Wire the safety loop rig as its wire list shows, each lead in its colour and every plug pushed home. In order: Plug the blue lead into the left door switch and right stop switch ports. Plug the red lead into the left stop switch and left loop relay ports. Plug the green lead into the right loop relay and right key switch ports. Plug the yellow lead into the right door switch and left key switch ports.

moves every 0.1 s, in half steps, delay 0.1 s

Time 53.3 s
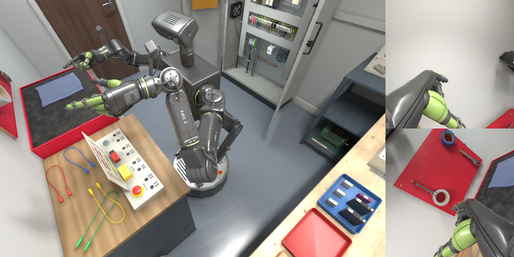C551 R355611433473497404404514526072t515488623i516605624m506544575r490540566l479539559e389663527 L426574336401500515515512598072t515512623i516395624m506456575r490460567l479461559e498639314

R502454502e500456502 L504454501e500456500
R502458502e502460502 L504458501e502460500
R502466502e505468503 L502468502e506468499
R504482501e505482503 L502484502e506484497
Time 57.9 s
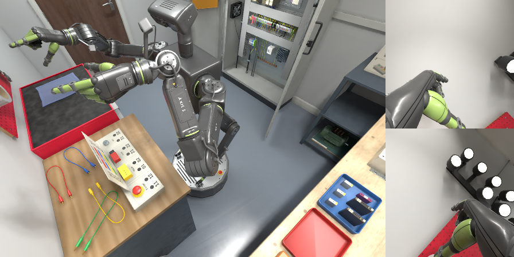C551 R345583402432546443480413455072t515488623i516605624m506544575r490540566l479539559e374629501 L426564336401500515515512598072t515512623i516395624m506456575r490460567l479461559e499627313

R521582492521504425500e496476476
R527572501527506434500e497470472 L502498502
R526562511532506443500e498470476
R518552521536502453500e499472484
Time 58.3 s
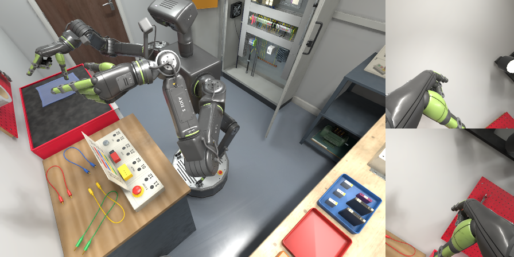C551 R350602400468583453436445446072t515488623i516606624m506544575r490540566l479539559e373624496 L426563336401500515515512598072t515512623i516395624m506456575r490460567l479461559e499627314

R507540529538498461500e502468487
R504530534537496467500e502472489
R506522535533494472500e502474489
R510512533528492477500e503476491
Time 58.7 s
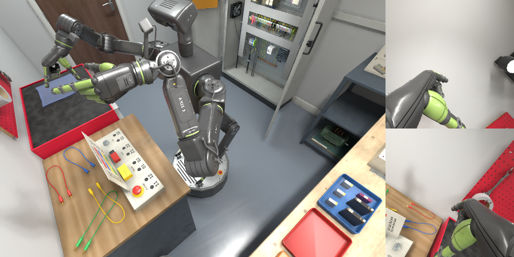C551 R354613407497598478424484437072t515488623i516606624m506544575r490540566l479539559e373617493 L426564336401500515515512598072t515512623i516395624m506456575r490460567l479461559e499627313

R512506530524492477500e505474493
R513502528521492480500e503480493
R513498526515492483500e504482497
R512496520512492486500
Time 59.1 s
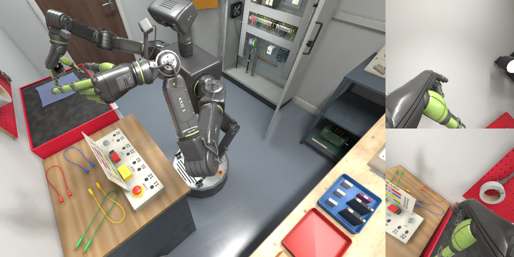C551 R356615414515599497428509431072t515488623i516606624m506544575r490540566l479539559e374612492 L426563336401500515515512598072t515512623i516395624m506456575r490460567l479461559e499627313

R509498517510494490500
R508496511507496493500
R505496507
hold
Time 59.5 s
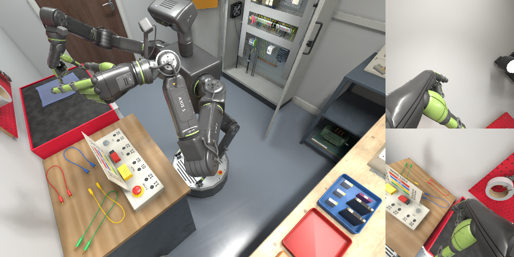C551 R359615418524597505432520429072t515488623i516606624m506544575r490540566l479539559e374610491 L426563336401500515515512598072t515512623i516395624m506456575r490460567l479461559e499627313

hold
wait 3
R503498504
hold
hold
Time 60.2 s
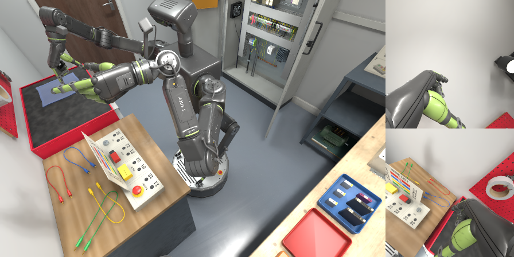C551 R359615418524597505432521429072t515488623i516606624m506544575r490540566l479539559e374610491 L426563336401500515515512598072t515512623i516395624m506456575r490460567l479461559e499627313

hold
B500499504
B499497516
B498493533
B498490549
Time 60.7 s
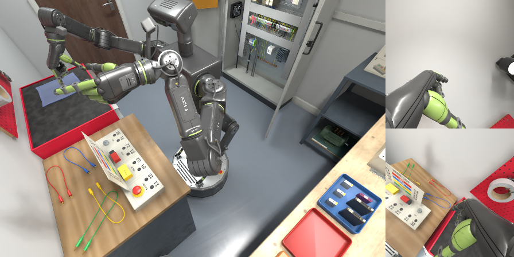C551 R359615415524597506435521427072t515488623i516606624m506544575r490540566l479539559e373610489 L429564335401500512512512599072t515512623i516395624m506456575r490460567l479461559e501627314

B498488560
B497486565
B497486566
B497488561
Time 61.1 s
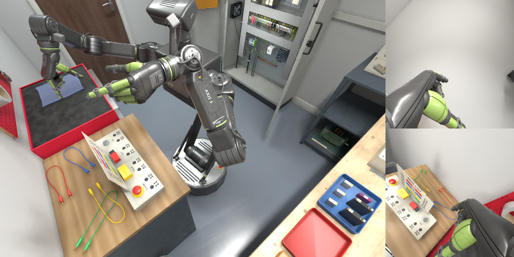C551 R364615397523597510449521417072t515488623i516606624m506544575r490540566l479539559e364610474 L448563331400500494494512599072t515512623i516395624m506456575r490460567l479461559e521627323

B498490551
B499492537
B499496521
hold
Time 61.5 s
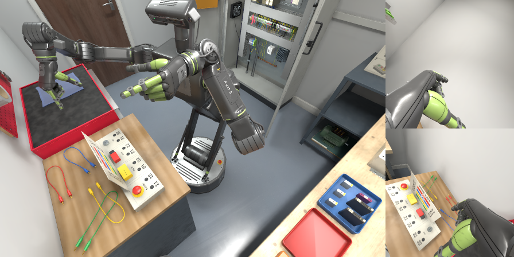C551 R370615383521597513461521410072t515488623i516606624m506544575r490540566l479539559e359610458 L462563330402500480480512597072t515512623i516395624m506456575r490460567l479461559e537627333

hold
hold
hold
hold
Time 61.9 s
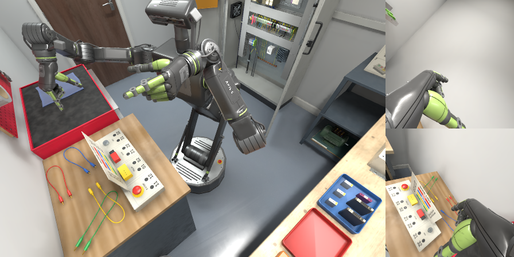C551 R370615383521597514461521410072t515488623i516606624m506544575r490540566l479539559e359610457 L462563329402500480480512597072t515512623i516395624m506456575r490460567l479461559e538627334

R498508498t500505501i500495501 L501502504497502494500t500495501i500505501
R495518493t500512501i500489501 L503510504494504489500t500488501i500511501
R492524489t500513501i500487501 L502520502490508479500t500487501i500513501
R490528488t500512498i499487494 L502528502486510470500t500488498i499513494
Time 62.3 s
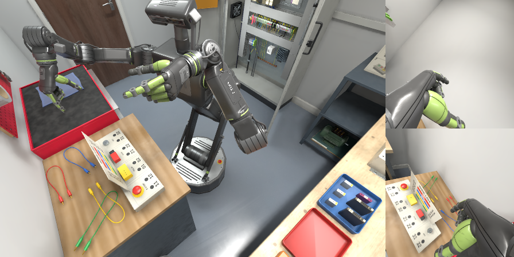C551 R369618382521597513461521410060t515496624i516597625m506544575r490540566l479539559e359611456 L462565330402506482483516597060t515504624i516403625m506456575r490460567l479461559e540627334

R490532488t500510493i500487487 L504536501482514458500t500490493i500513487
R489532486t500513484i500487483 L502544502477518451500t500487484i500513483
R487538482t500510485i501490488 L501550504475522450500t500490485i501510488
R484546479t501511489i502490495 L501554504474522448500t501489489i502510495
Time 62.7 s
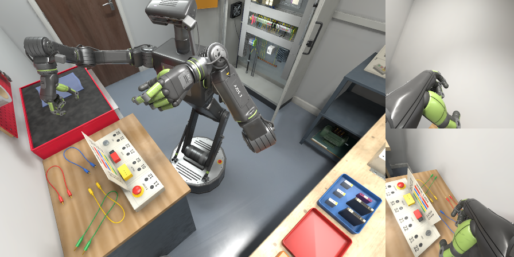C551 R366625378521597514461521410034t516512614i515579610m506544575r490540566l479539559e358615456 L462576330407535490502532595034t516488614i516421610m506456575r490460567l479461559e546628336

R482550479t501511495i501491499 L501554504473524450500t501489495i501509499
R480550477t501510498i500495500 L499556504469528453500t501490498i500505500
R482550477t500503500i500497500 L499558504470532457500t500497500i500503500
R482552477 L499558504468536459500
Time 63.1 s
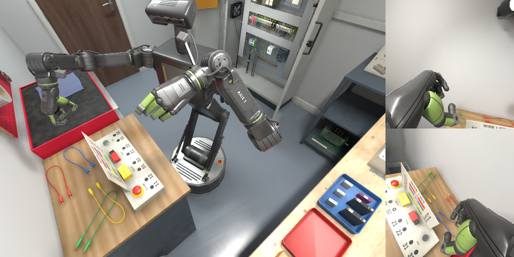C551 R362636373521597514461521410018t517524606i517570608m506544575r490540566l479539559e358620455 L463589331424565497534544583018t517476606i517430608m506456575r490460567l479461559e552629337

R482552477t500499500 L499560504469538461500t500501500
R480552477t500499500 L499562506467538463500t500501500
R480552477t501504498i501494498m500500498r500500498l500500499e502518489 L499564506466540470500t501496498i501506498m500500498r500500498l500500499
R482554477t500502500i500499500m500499500r500500499l500500501e502516489 L499564506467542473500t500498500i500501500m500500499r500500499l500499500e511526506
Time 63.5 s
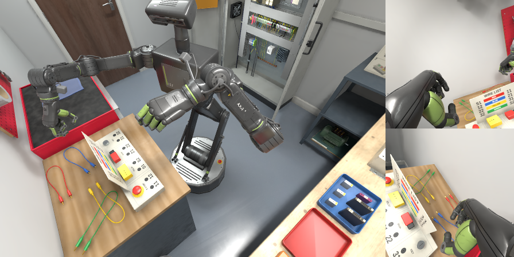C551 R358648367521597514461521410018t517523607i517569608m506544575r490540566l479539559e358626453 L463604332445583498568546557018t517477607i517431608m506456575r490460567l479461559e554632338

R482552477t501506498i501495498m500500499r500500499l500500499 L501566506465544476500t501494498i501505498m500500499r500500499l500500499e512522508
R482550477t500500501i499502501m500500501r500500501l500500501 L501566506464546480500t500500501i499498501m500500501r500500501l500500501
R480554477 L501572506465548484500
R480552477t500498501 L503572508463548488500t500502501
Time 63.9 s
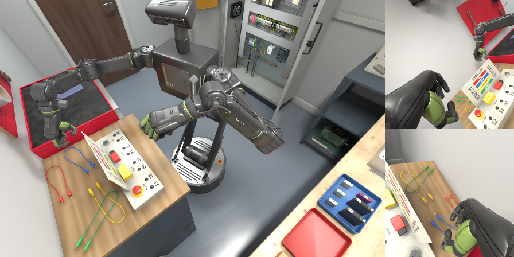C551 R353660362521597514462521410013t517527606i517566607m506543574r490540566l478539559e358629450 L464619332458591492589543519013t517473606i517434607m506456574r490460566l479461559e557638340

R482552477i500501500 L503574508462548493500i500499500
R482552477 L506574509462548495500
R484554479 L511568514462550501500
R482552481 L516562520460550505500
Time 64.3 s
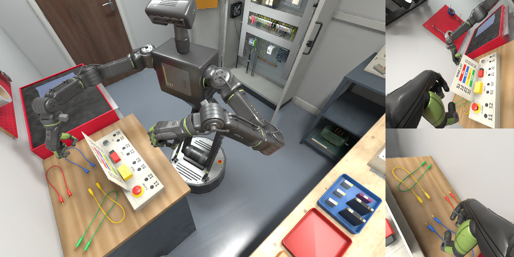C551 R349672356521597514462521410015t517526606i517568608m506544574r490540566l478539560e360634446 L465635334459589483589537474015t517474606i517432608m506456574r490460566l478461560e561646344

R485552482 L523552528461546509500
R487552484 L527544536462544513500
R490554488498500500500 L529546537460542517500
R490550490 L529552535461540519500
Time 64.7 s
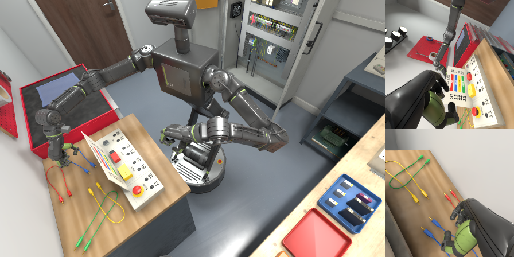C551 R346684352521597514462521410015t517526606i517568608m506544574r490540566l478539560e362639441 L469646340444579476571530436015t517474606i517432608m506456574r490460566l478461560e569653351

R492546491 L523566528460536524500
R495540493 L518580519460534526500
R497536496 L515588514460530528500
R496532499 L512588510461526529500
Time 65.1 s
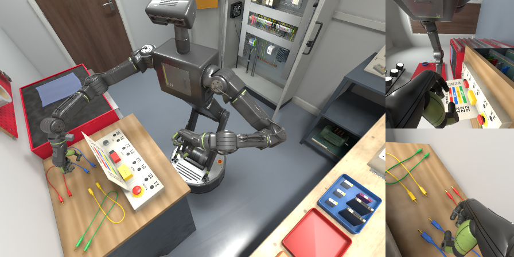C551 R344694350521597514462521410015t517526606i517568608m506544574r490540566l478539560e365644438 L472660345424559473545518412015t517474606i517432608m506456574r490460566l478461560e575667364

R498526500 L510578510464522527500
R500516502 L506564509469516522500
R500512502e502500498 L503544506478510514500
R500510502 L503526506487506508500
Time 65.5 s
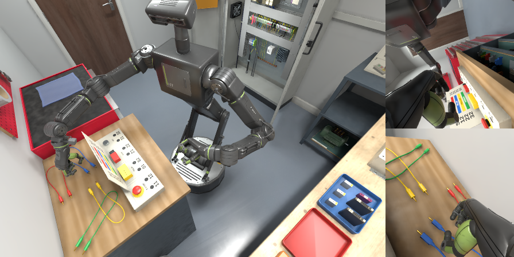C551 R344700350521597514462521410015t517526606i517568608m506544574r490540566l478539560e366647437 L474675346410536474529503404015t517474606i517432608m506456574r490460566l478461560e572684380

R500504502 L503510504492504503500
R500500502 L500502502
hold
hold
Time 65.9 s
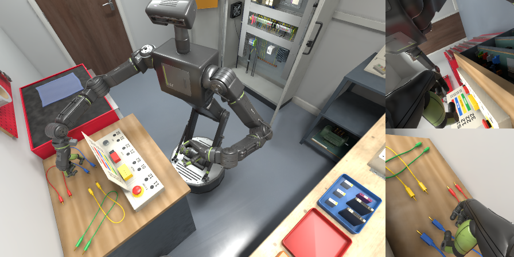C551 R344701350520597514462521410015t517526606i517568608m506544574r490540566l478539560e366647437 L474677347409532475527500404015t517474606i517432608m506456574r490460566l478461560e571686383

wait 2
L501496504
L501494504
Le506494497
hold
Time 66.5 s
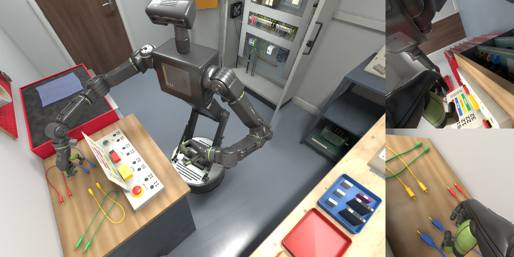C551 R344701350520597514462521410015t517526606i517568608m506544574r490540566l478539560e366647437 L474677347409532475527500404015t517474606i517432608m506456574r490460566l478461560e572686382

hold
R503512508500502498500t500505500i500495500
R508524511t500502499i500498499r500500499
R508534511t500504500i500496500r500501500
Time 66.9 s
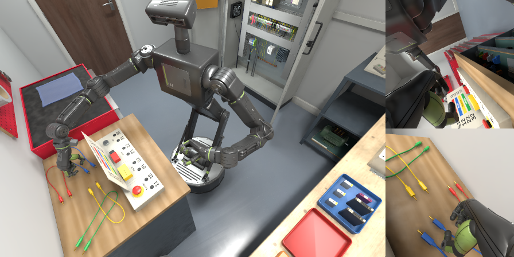C551 R344703350521597514461521410012t517528606i517566608m506544574r490540566l478539560e366647438 L474677347409532475527500404015t517474606i517432608m506456574r490460566l478461560e572685382

R508534509500502500500t500500499i500499499
R505528507t500502499i500496499m500500498r500500498l501500498
R503518504t500498500i500499500m501500500r500499500l501500500
Rt500501500i500498500m500500499r500500499l500500499
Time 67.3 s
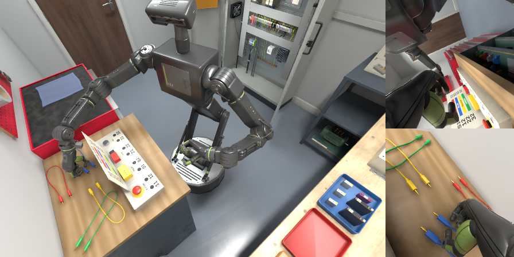C551 R345709351521597513460521411008t517530605i518563607m506543573r490540565l479539559e366651439 L474677347409532475527500404015t517474606i517432608m506456574r490460566l478461560e572685382

Rt501504499i501496499m500500497r500500497l500500498
Rr500500497l501500497
Rt501504499i501495499m500500497r500500497l501501497
Rt500503501i500498502m500500504r500500503l500500503
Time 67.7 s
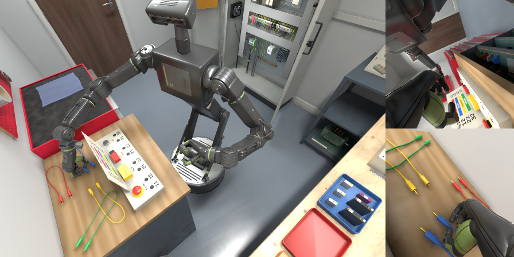C551 R345709351521597512460520411004t518533605i519560606m506543570r490540563l479539557e366651439 L474677347409532475527500404015t517474606i517432608m506456574r490460566l478461560e572685382

R505506507i500498503
R505504507i500498502
Rt499502501i500496501
Rt499503501i500495500
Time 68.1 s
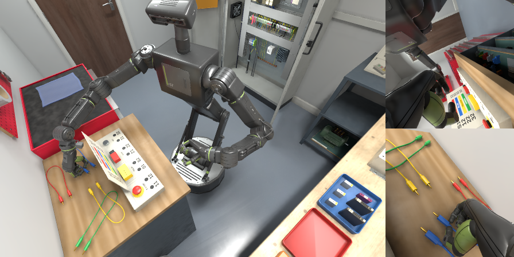C551 R345709351521597512460520411000t518535606i519558608m506543574r490540566l479539560e366651439 L474677347409532475527500404015t517474606i517432608m506456574r490460566l478461560e572685382

Rt500499500i500499500
Rt501502498i501498498m500500498r500500499l500500499
R501506506t501505496i501496497m500500497r500500497l501500497
Rt501505497i501497498m500500497
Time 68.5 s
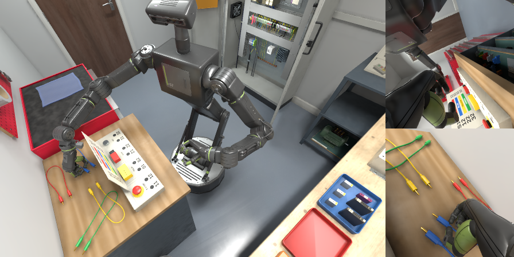C551 R345709351521597512460520411000t518535606i519557607m506543574r490540566l478539559e366651439 L474677347409532475527500404015t517474606i517432608m506456574r490460566l478461560e572685382

Rt501506497i501496498m500500497r500500497l501501497
Rm500500497r500500497l501500497
Rm500500497
Rm500500497r500500497l500500498
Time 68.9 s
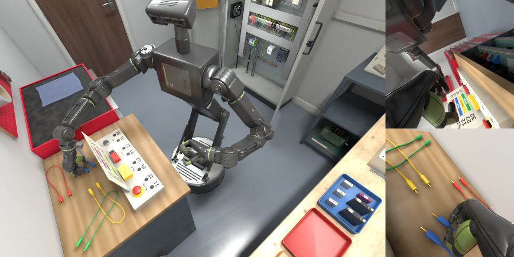C551 R345709351521597512460520411000t518535606i519557607m506543570r490540562l479539555e366651439 L474677347409532475526500404015t517474606i517432608m506456574r490460566l478461560e572685382

hold
Rm500500497r500501497l500500498
hold
Rm500500497r500501498l500501498
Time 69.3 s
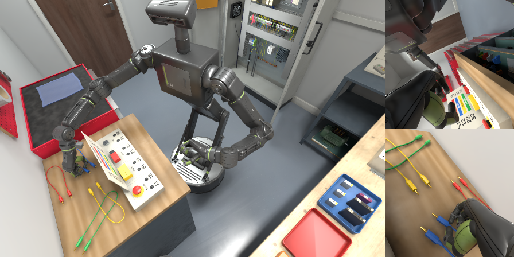C551 R345709351521597512460520411000t518535606i519557607m506544566r490540559l479540553e366651439 L474677347409532475527500404015t517474606i517432608m506456574r490460566l478461560e572685382

hold
hold
Rm500501499r499501499l500501499
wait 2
Ri500496499m500501499r500502499
hold
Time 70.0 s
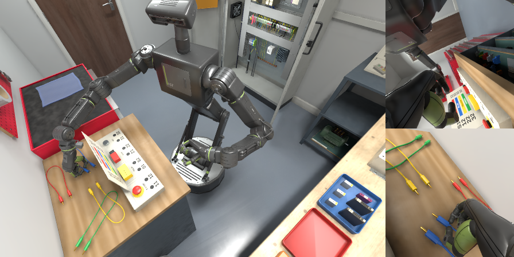C551 R345709351521597512460520411000t518535606i519557607m506544563r490542556l478541551e366651439 L474677347409532475527500404015t517474606i517432608m506456574r490460566l478461560e572685382

R503492506
R501476506
R501440504500498500500t500504498i500497498
R501402504498496502500t500502499i500498499m500499501r500499501l500500501 L501498504
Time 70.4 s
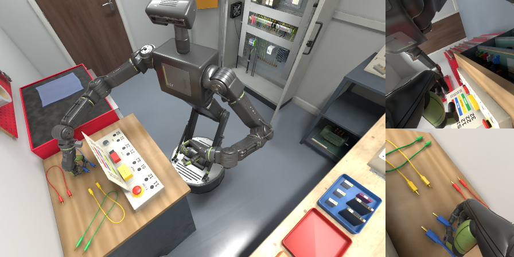C551 R345706352521597513460521411000t518536606i518557608m506545562r490543556l478541551e366650440 L474677347409532475527500404015t517474606i517432608m506456574r490460566l478461560e572685382

R505372505493490505500m500499503r500499502l501500502e480446516
R514358508487484506500m500499504r500499503l501499503e478440524
R523352514483476509500r500499503
R532350519478468514500i501498499m500500502
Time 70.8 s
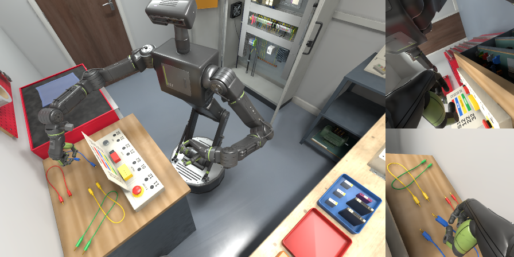C551 R347679352516598508468513406000t518537605i519556608m506544566r490542558l479541553e361640444 L474677347409532475526500404015t517474606i517432608m506456574r490460566l478461560e572685382

R540350521475464517500t500501500i501498499
R545352524475462517500t499502501i500496500m500500508r500499507l500499506
R547352524477462516500t500503502
R545352524476462514500t500503501i500497501r500499505e498452511
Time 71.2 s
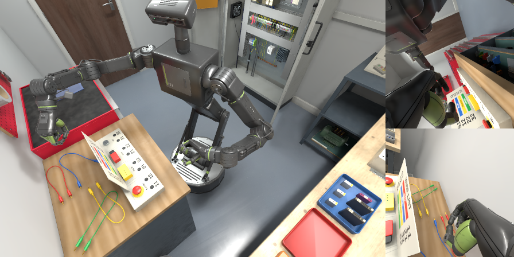C551 R355646356503600492494492400000t518539606i519553607m507544571r490541563l479539557e358631452 L474677347409532475526500404015t517474606i517432608m506456574r490460566l478461560e572685382

R545352522474462515500t500504500e500448510
R541366523476466514500t500501499i500498499e504458497
R525420514485480509500t500502498i500497498m500500498r500500498l500500498e503476495
Rm500500497r500500497
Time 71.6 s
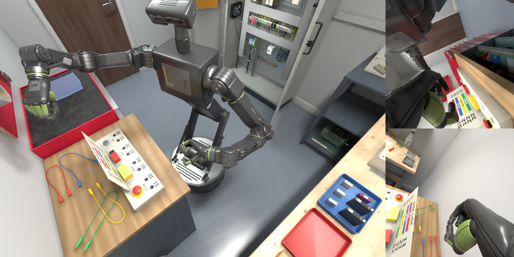C551 R364617359496597475521476405000t517540607i519552608m507544574r490540566l478539560e358621454 L474677347409532475526500404015t517474606i517432608m506456574r490460566l478461560e572685382

Rm500500497r500500497l501500497
Rm500500497r500500497
Rm500500497r500501498l501501498
Rr500501498l500501498
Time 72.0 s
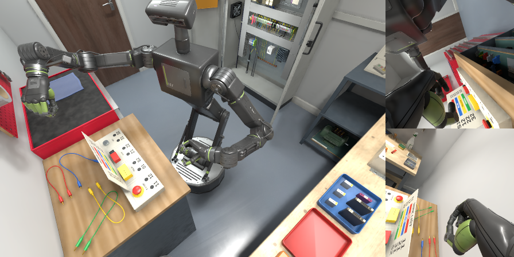C551 R364617359497597474522476406000t517540606i519552608m507544570r490540562l479539557e358620454 L474677347409532475527500404015t517474606i517432608m506456574r490460566l478461560e572685382

L498498500502500498500
L489498494503500493500
R500498502 L473498485508500486500
L455496476512500477500
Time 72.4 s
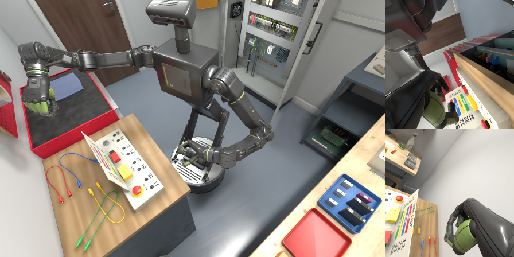C551 R364617359497597474522476406000t517540606i519552608m507544569r490541561l479540555e358620454 L472677346410536475527500404015t517474606i517432608m506456574r490460566l478461560e572685380

L441496466517500469500e441478411
L430496460520500464500e406486407
L423496459522500462500e392482410
L430496462520500464500e397472423
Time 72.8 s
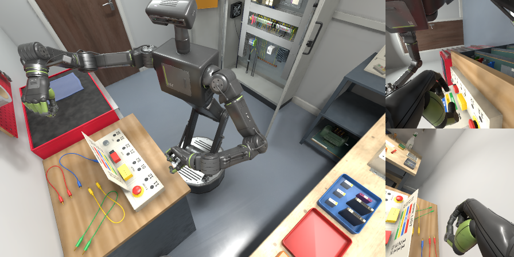C551 R364617359497597474522476406000t517540606i519552608m507544569r490541561l479540555e358620454 L459678338422559481528507404015t517474606i517432608m506456574r490460566l478461560e559681362

L444494470515498469500
L462494480510498478500
L478496490506500489500
L491498496501500496500
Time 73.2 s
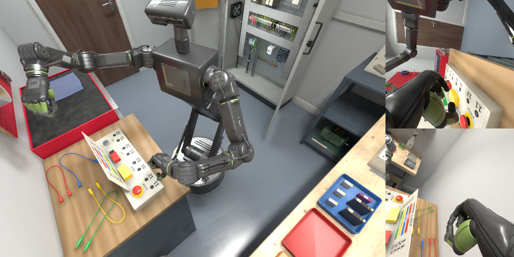C551 R364617359497597474522476406000t517540606i519552608m507544569r490541561l479540555e358620454 L449679331436576488531511406015t517474606i517432608m506456574r490460566l478461560e540675349

hold
Rt500501499
hold
R500498502i500499499 L502494502
R494498503502506498500t500496501i500505500m500500501r500500501l500499501 L509486503
